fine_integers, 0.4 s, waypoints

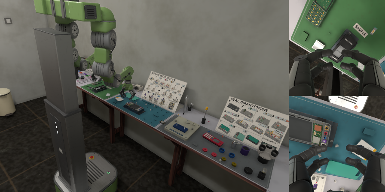R 462 -22 59, 2 0 -100, -30 95 0, 44, tips 18 -30 134, 18 30 134, -18 30 134, -18 -30 134. L 451 399 100, 0 0 -100, 60 -80 0, 19, tips 19 17 131, 18 -17 131, -18 -17 131, -18 17 131. Base. Camera -566 -1034 807, 70 56 -45, 65 -76 7
46158,-2169,5909,-4732,30897,-34,4362,1849,-2994,13434,1842,2968,13398,-1842,2961,13424,-1842,-2961,13413,45147,39896,9997,-29753,-10014,26,1855,1864,1736,13054,1842,-1719,13102,-1842,-1690,13068,-1842,1682,13082,0,0,0

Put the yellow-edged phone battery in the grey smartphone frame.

45705,3460,5500,-14243,27975,39,5353,1848,-3440,13455,1842,3491,13521,-1842,3526,13426,-1842,-3528,13416,45234,39931,9942,-29751,-10010,28,1818,1865,1655,13104,1842,-1666,13089,-1842,-1640,13040,-1842,1634,13053,-11,-13,-2
